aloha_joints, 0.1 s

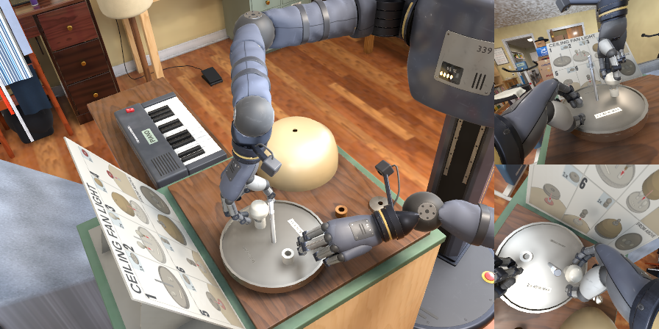R joints 93 35 -93 81 80 -86 75, 600 -184 93, -36 19 -91, 80 -44 -41, 48, tips 15 16 124, 24 78 126, 7 78 125, -10 40 62, -22 39 56. L joints 51 29 -70 102 8 -34 79, 589 -59 60, 31 -60 -74, -83 21 -52, 19, tips 15 -30 124, 24 -64 125, 6 -64 125, -10 -40 66, -22 -39 59. Torso joints 662. Camera 1018 266 778, -49 -55 -67, -68 73 -9
[0.894, 0.499, -1.217, 1.782, 0.133, -0.599, 1.373, 0.20, 0.015, -0.030, 0.124, 0.024, -0.064, 0.125, 0.006, -0.064, 0.125, -0.010, -0.040, 0.066, -0.022, -0.039, 0.059, 1.625, 0.613, -1.625, 1.417, 1.401, -1.499, 1.310, 0.50, 0.015, 0.016, 0.124, 0.024, 0.078, 0.126, 0.007, 0.078, 0.125, -0.010, 0.040, 0.062, -0.022, 0.039, 0.056, 0.662]

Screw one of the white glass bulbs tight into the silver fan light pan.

[0.888, 0.495, -1.222, 1.768, 0.130, -0.596, 1.372, 0.39, 0.008, -0.011, 0.126, 0.024, -0.064, 0.125, 0.006, -0.064, 0.125, -0.010, -0.040, 0.066, -0.021, -0.039, 0.060, 1.616, 0.616, -1.609, 1.385, 1.450, -1.408, 0.782, 0.50, 0.015, 0.016, 0.124, 0.024, 0.079, 0.126, 0.007, 0.079, 0.126, -0.010, 0.040, 0.064, -0.021, 0.039, 0.058, 0.659]
